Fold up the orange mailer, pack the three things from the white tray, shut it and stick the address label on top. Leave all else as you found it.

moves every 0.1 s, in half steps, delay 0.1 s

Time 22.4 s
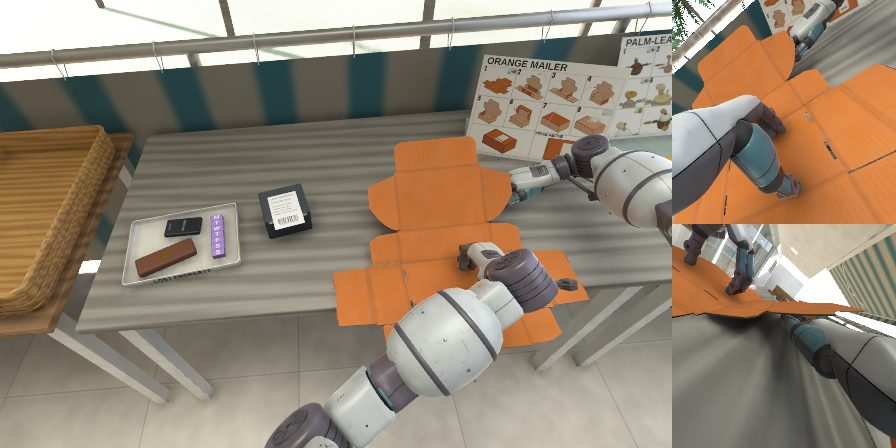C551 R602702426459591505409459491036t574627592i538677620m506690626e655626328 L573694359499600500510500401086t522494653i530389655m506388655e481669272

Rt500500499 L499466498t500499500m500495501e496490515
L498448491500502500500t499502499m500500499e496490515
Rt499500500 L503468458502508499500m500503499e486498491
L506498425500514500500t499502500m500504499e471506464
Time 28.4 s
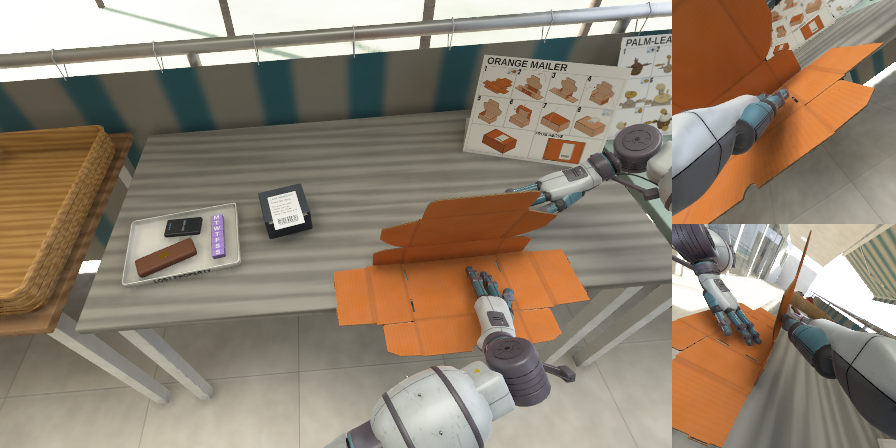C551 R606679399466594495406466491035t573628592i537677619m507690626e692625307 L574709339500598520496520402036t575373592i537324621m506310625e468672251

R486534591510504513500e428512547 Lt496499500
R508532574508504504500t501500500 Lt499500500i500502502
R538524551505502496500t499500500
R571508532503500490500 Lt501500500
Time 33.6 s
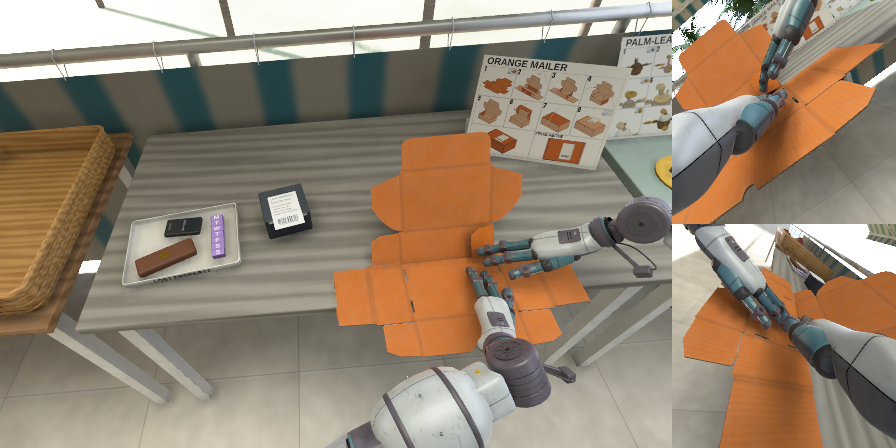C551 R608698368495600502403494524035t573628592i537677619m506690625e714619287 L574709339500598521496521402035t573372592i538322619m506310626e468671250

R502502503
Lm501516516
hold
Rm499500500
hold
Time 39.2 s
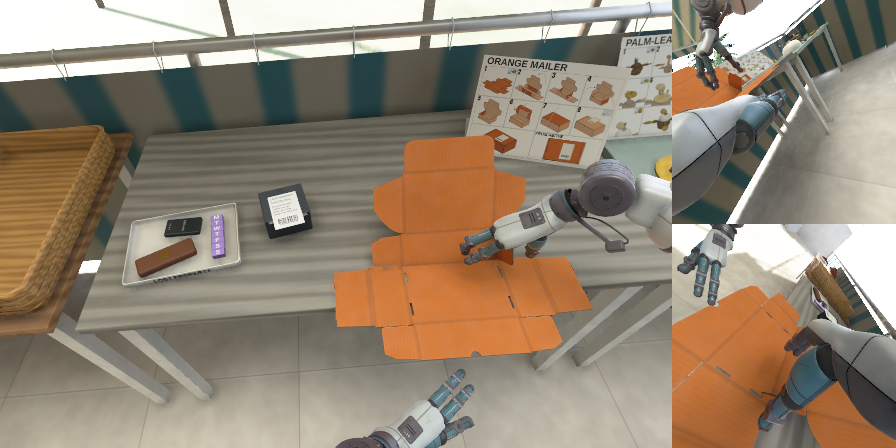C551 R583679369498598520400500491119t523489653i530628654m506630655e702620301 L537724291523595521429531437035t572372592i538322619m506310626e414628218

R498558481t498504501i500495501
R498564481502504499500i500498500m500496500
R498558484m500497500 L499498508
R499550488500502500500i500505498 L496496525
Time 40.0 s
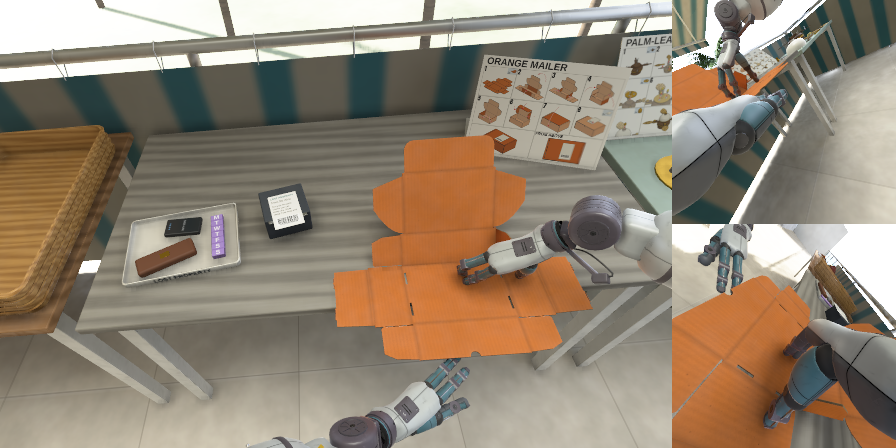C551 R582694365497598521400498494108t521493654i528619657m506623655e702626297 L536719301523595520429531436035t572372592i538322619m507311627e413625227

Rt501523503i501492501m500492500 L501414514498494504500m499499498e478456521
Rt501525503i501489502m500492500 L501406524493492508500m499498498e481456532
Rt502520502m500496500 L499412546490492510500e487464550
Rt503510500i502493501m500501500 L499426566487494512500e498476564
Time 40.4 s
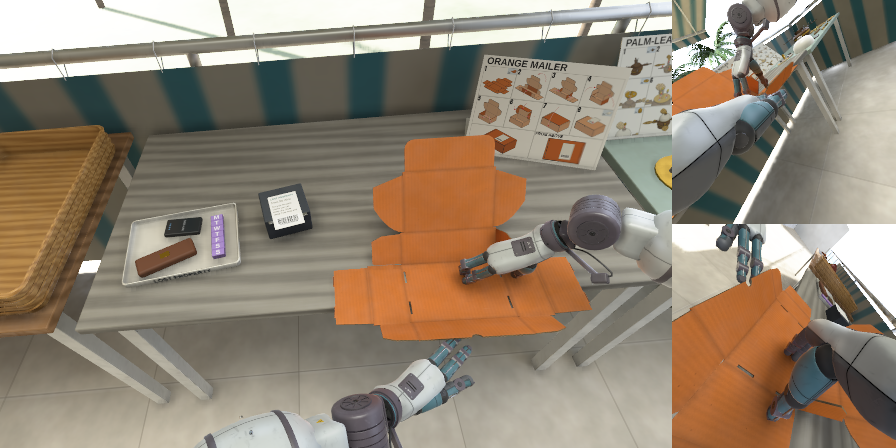C551 R582694365498598521400500494091t519505656i527619656m506615655e701626297 L535702306516597516431523431033t572372592i538322619m508315632e409616235

Rt503502500i502497500m500504500 L499446576484494515500m498491489
Rt503498500i503499500m500505500 L500464577480490517500m496492490
Rt502496500i503500500m500504500 L501480564482490516500m495493490
Rt502494499i503501500 L501490542488492511500m494495492
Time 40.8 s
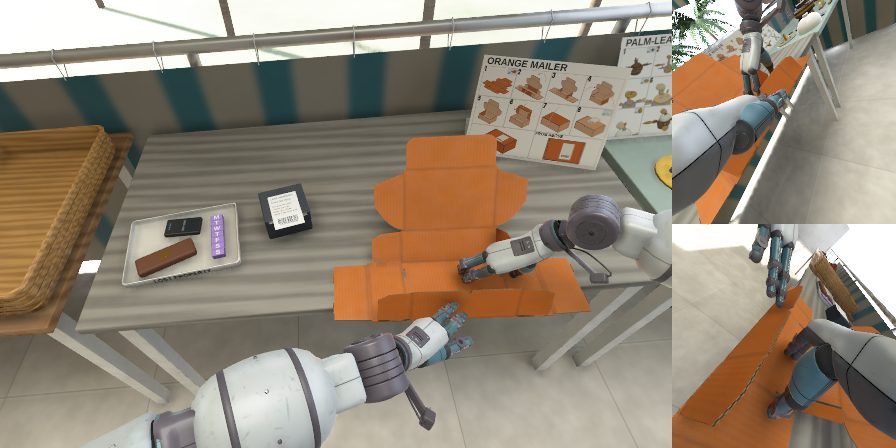C551 R582694365498598521400500495095t519504655i527619656m506620655e701626297 L535693319503600504432505427034t572372592i538322619m510312628e412615251

Rt502493499i503502500m500502500 L501500524494494505500m493495492
Rt502492499i503503500 L500502513497496502500m493500498
Ri503503499 Lm494496492
hold
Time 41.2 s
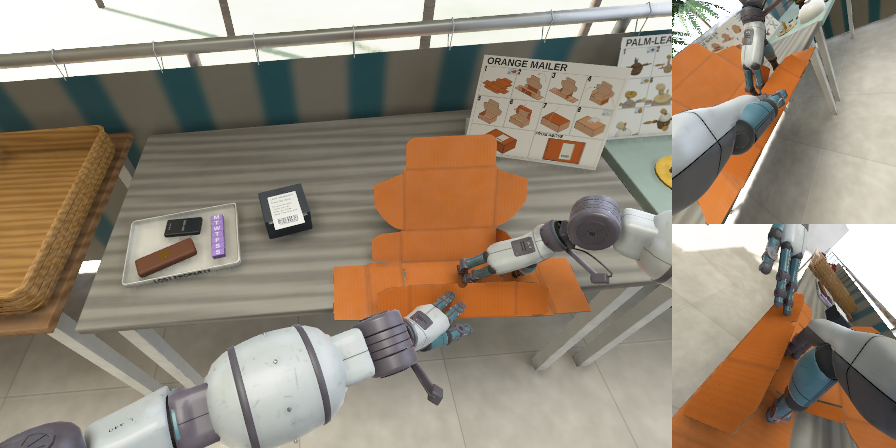C551 R582694365498598521400499494103t519498654i527621655m506621655e701626297 L535693321501600501433501426035t572372592i538322619m506311627e414616254

Rt502500500i503500500 Lm495497492
Lm497497493
Lm497499496
Rt502499500 L500504493502500496500m498500499
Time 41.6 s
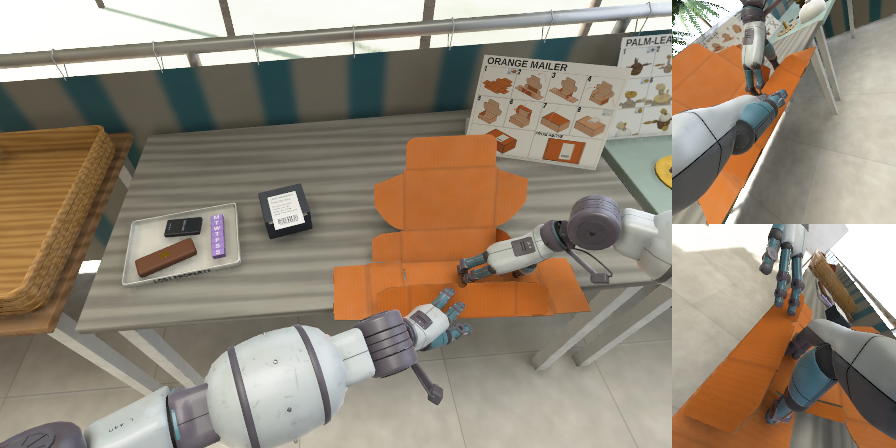C551 R582694365498598521400499494103t519498654i527621655m506621655e701626297 L535693322500600501433501426037t572372592i538322619m505308618e414616254

Ri502500500 L498508464513504488500
Ri502501500 L498518437521506482500m500500502
L499536426520508480500m501501503
Rt502499500 L492540429515508484500m501501504e480486430
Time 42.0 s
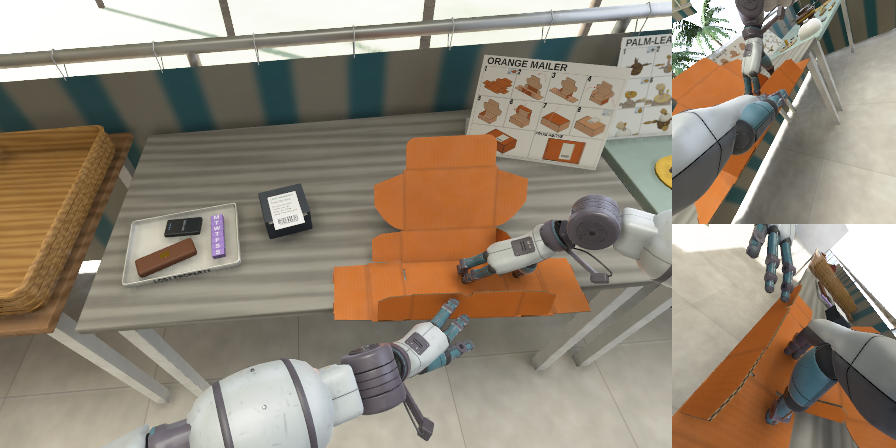C551 R582694365498598521400499494103t519497654i527621655m506621655e701626297 L535697311513598513431518430037t572372592i538322619m504308619e409615239

L464526442505510494500m502503505
Ri503501500 L438504457495510504500m502503505
L414484469490512510500m502502504
L408476477488514511500
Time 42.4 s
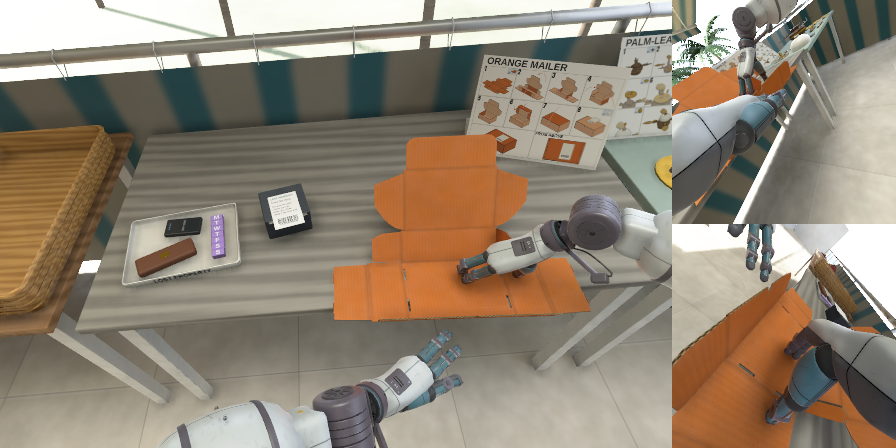C551 R582694365498598521400499494103t519497654i527621655m506621655e702626297 L523698300513598513426518436035t572372592i538322619m506310625e403600231

L414478489488514511500
L422482499490514510500
L428486507492516509500
L434490512493516508500
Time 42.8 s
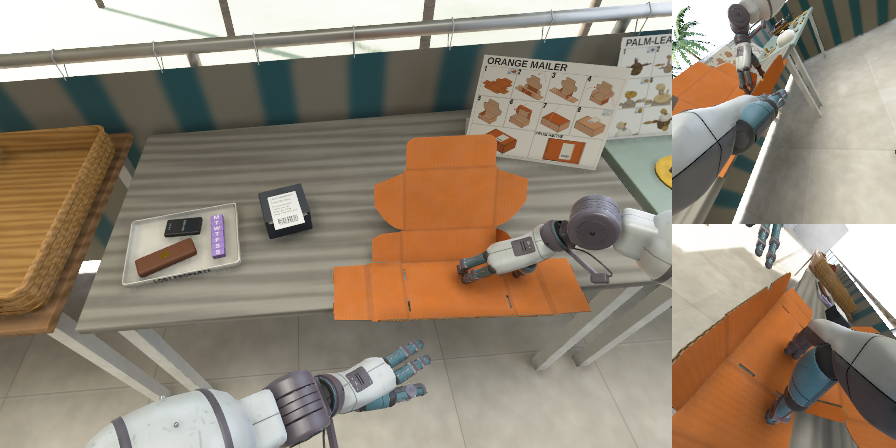C551 R582694365498598521400499494103t519497654i527621655m506621655e702626297 L505694299507600506418509444035t572372592i538322619m506311626e399583226

L436492515495516506500
L436492521495518506500
L432492533495520506500
L432494549493524508500
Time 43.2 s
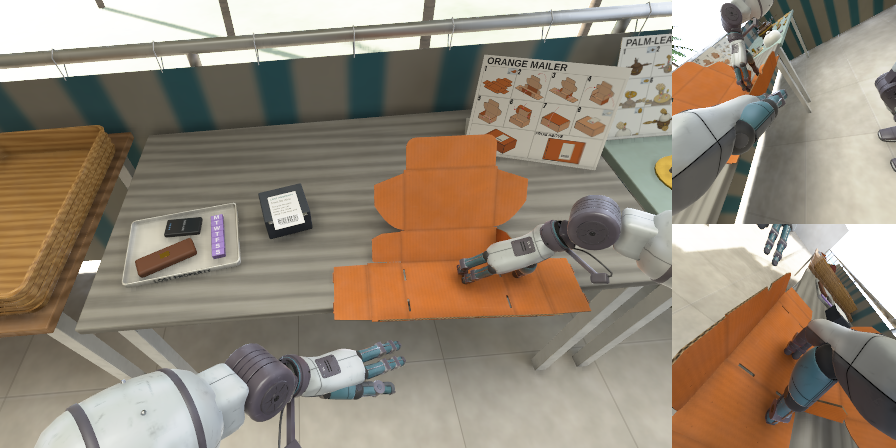C551 R582694365498598521400499494103t519497654i527621655m506621655e702626297 L490692303503600503410503456035t572372592i538322619m506311626e398578224

L439494566495526506500
L450496580496526505500e506520551
L464498595498524507500e510528570
L475500606498522507500e514534582
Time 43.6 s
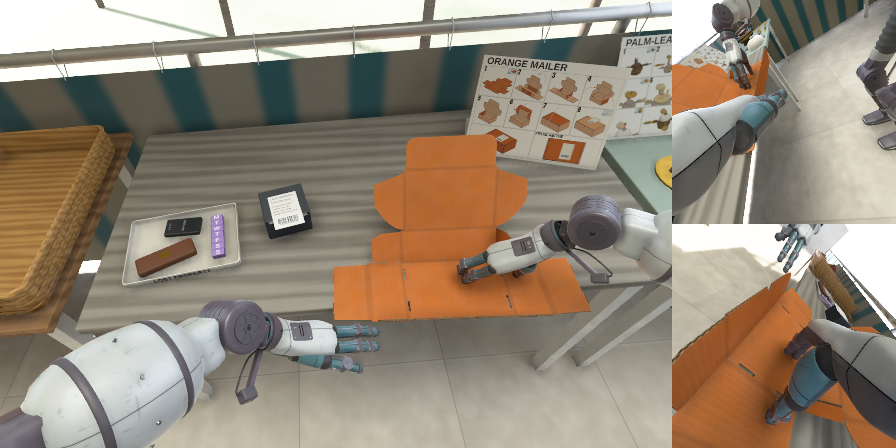C551 R582694365498598521400499494103t519497654i527621655m506621655e702626297 L479691320499600500403499474035t572372592i538322619m506311626e399582234

L480502610498522507500e520538590
L481502612499522506500e525536594
L484502612499522506500
L486502611500522507500
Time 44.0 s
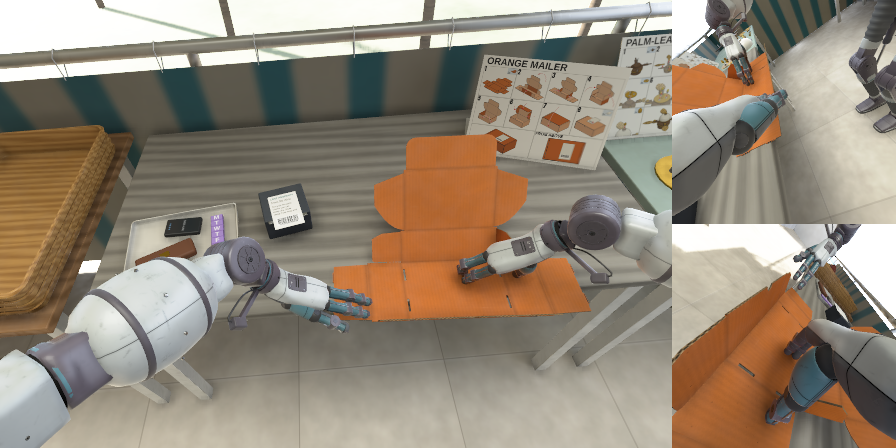C551 R582694365498598521400499494103t519497654i527621655m506621655e702626297 L475691343496600500400496491035t572372592i538322619m506311626e405590254

L488502611500520507500
L491506612499520506500e547526600
L497510612499520506500e555524604
L503514610500520507500e564526602
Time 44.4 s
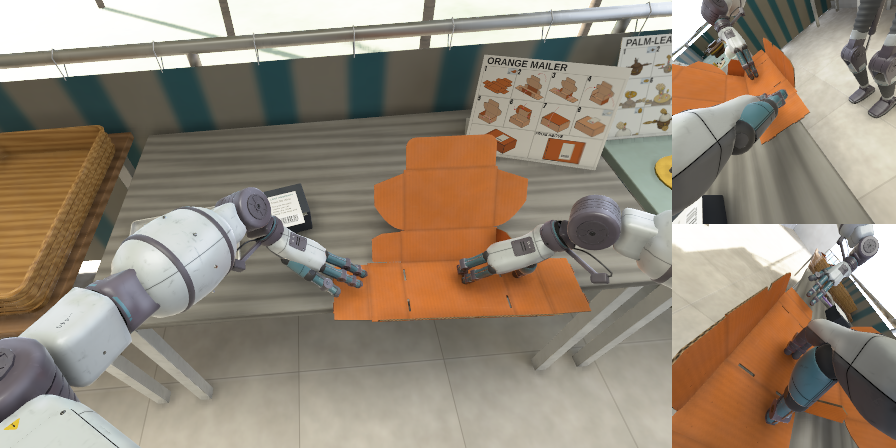C551 R582694365498598521400499494103t519497654i527621655m506621655e702626297 L473692367493600500400493507035t572372592i538322619m506311626e415596276

L507520610502518506500e571526602
L509522608501516504500e581524602
L513528608501516504500e592524603
L514526602502516506500
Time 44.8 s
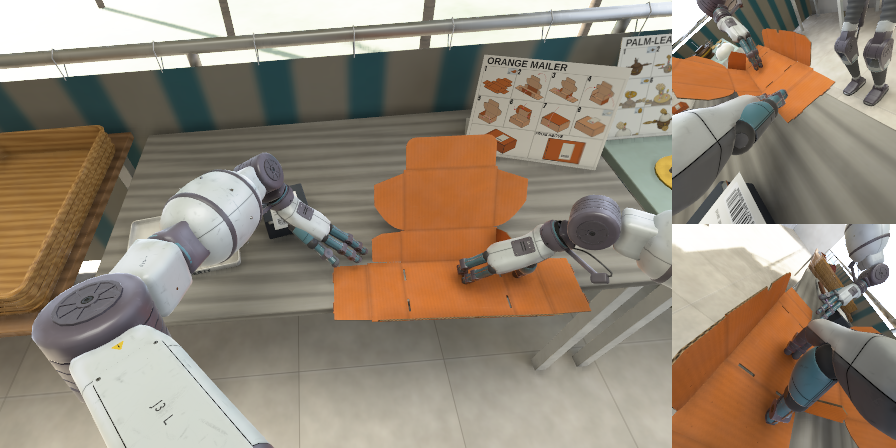C551 R582694365498598521400499494104t519497654i528621655m506621655e702626297 L475696391492600502402492521035t572372592i538322619m506311626e433602298

L510518563
L502508523
L496504501501500502500
hold
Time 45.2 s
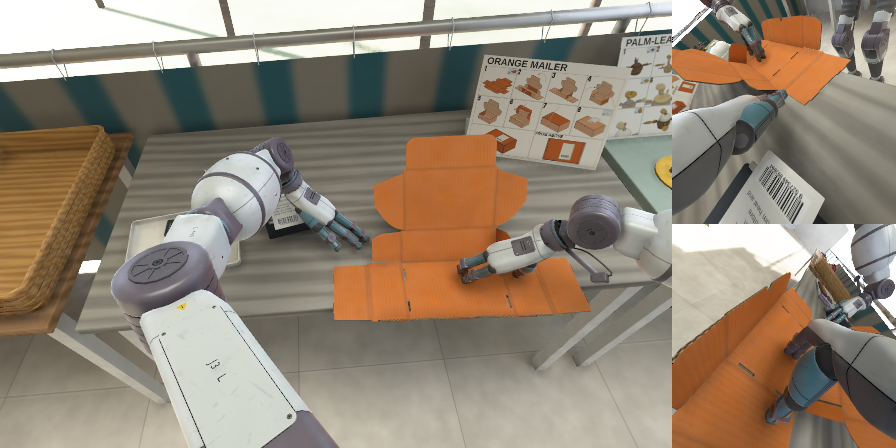C551 R582694365498598521400499494103t520497654i528621655m506621655e701626297 L477698399490600502404490525035t572372592i538322619m506311626e442604306

hold
hold
hold
hold
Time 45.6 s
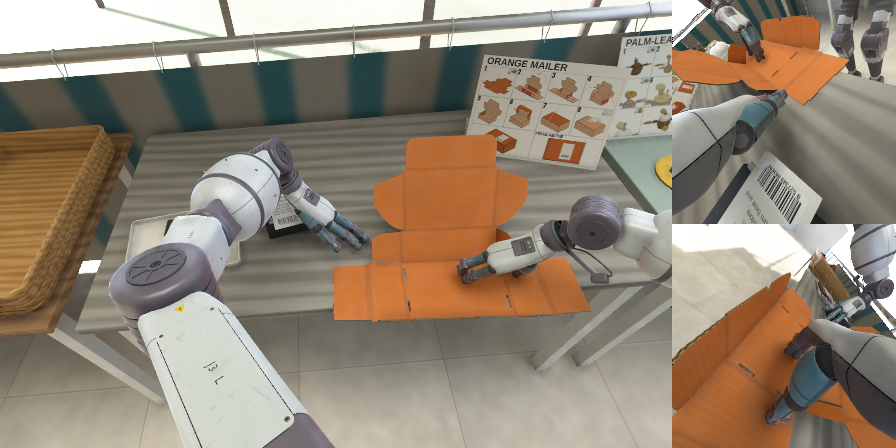C551 R582694365498598521400499494104t519497654i528621655m506621655e702626297 L476698399490599503404490525035t572372592i538322619m506311626e442604306

L500504503
L500504503
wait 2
L528502511500504500500
L556502518500506500500
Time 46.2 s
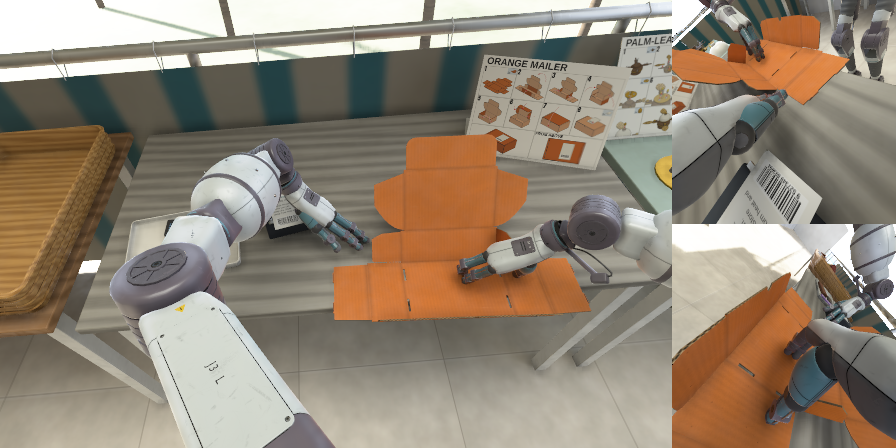C551 R582694365498598521400499494104t519497654i528621655m506621655e702626297 L477698399490599503404490525035t572372592i538322619m506311626e443604307

L560500510
L544496489499498498500e492494496
L525486456498488494500
L509476428498478491500i500499499
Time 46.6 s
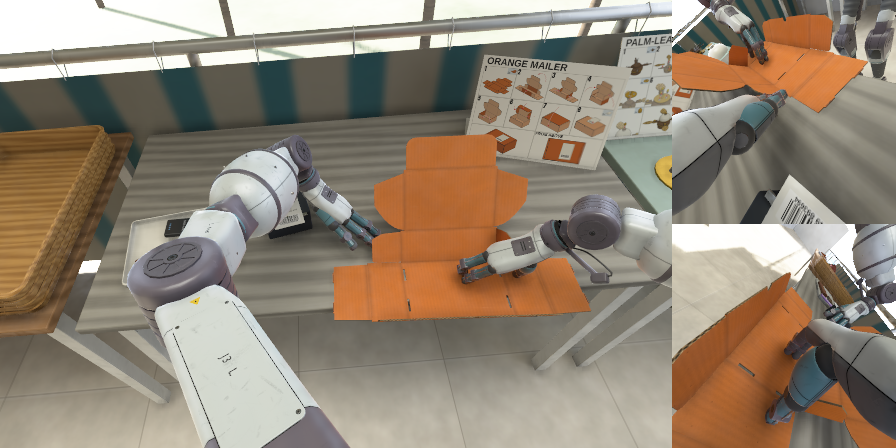C551 R582694365498598521400499494103t520497654i528621655m506621655e701626297 L488697398491600502404490525035t572372592i537323620m506311626e441604305

L507474412499476488500i500499498
L514478409499476488500i501499498e420486413
L522486413499478488500e430484417
Rt502500500 L530492417499478488500i502499499e442490423
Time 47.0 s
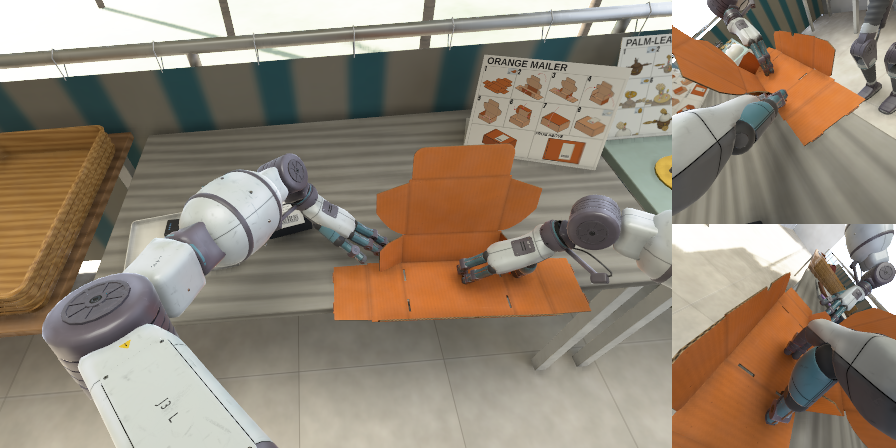C551 R582694365497598521400499494104t519497654i528621655m506621655e701626297 L491692380496600501400496507035t572372592i537323620m506311626e424601287

L548504427500472490500e458498437
L568514444500468490500e474502455
L576524461500466493500i499501501m501498497
Rt502499500 L573528478501466494500m501497497
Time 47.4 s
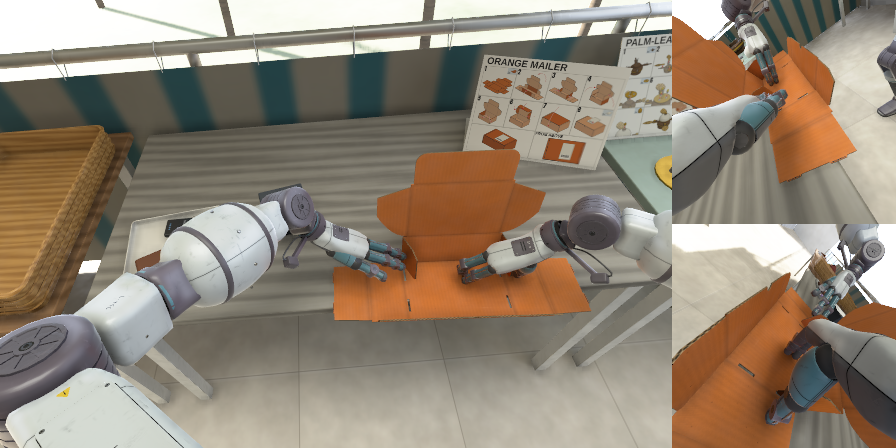C551 R582694365497598521400499494104t519497654i528621655m506621655e702626297 L503693365502600501401502485035t572372592i538322619m506312628e417600277

L557526490501472494500
Rt502498500i502501500m500501500 L538520497502480496500m500499499
L516512501500490497500m500499498
L504506502
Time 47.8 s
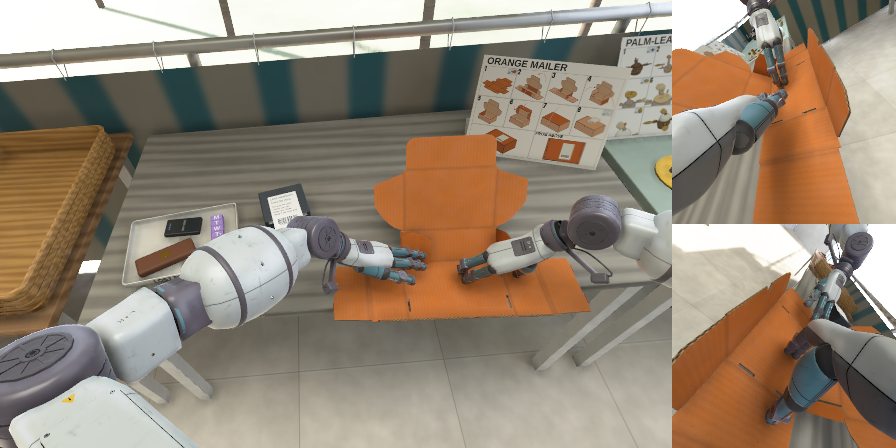C551 R582694365497598521400499494104t519497654i528621655m506622655e702626297 L514698363505600502406505466035t572372592i537323620m507309625e418603277

Rt502501500i502500500m500499500 Lm499500500
Rt502503500i502499500 Lm499501501
Lm499502502
Rt502502501 Lm499502502
